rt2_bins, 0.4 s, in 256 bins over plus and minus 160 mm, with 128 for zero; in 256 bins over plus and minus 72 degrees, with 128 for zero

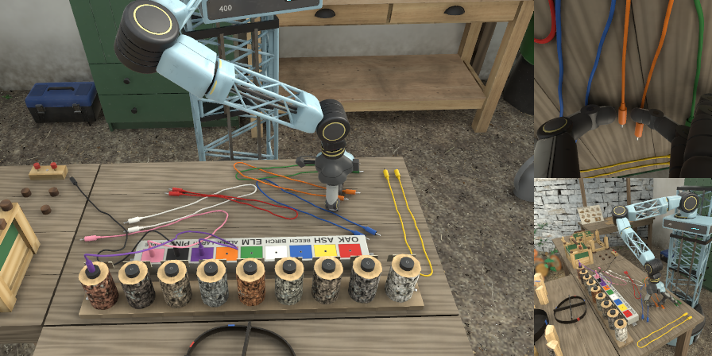R 586 146 803, 2 15 -99, -85 53 6, 21, tips 0 -22 156, 30 123 159, 0 22 160, -30 123 159. Camera 1418 -291 1751, -70 19 -69, 28 96 -1

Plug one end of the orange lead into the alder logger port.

0 128 128 128 128 128 128 224 128 130 129 128 128 128 128 125 128 128 128 128
